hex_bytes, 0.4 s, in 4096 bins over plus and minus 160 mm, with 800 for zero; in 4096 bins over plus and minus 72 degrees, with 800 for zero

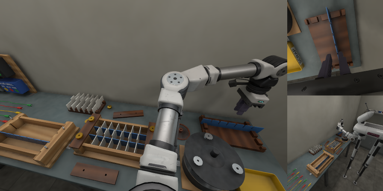R 460 385 364, 0 100 0, 21 0 98, 18. Base. Camera 1409, 0 63 78, 100 0 0

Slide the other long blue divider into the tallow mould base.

74F803B05800800800D6A800800800
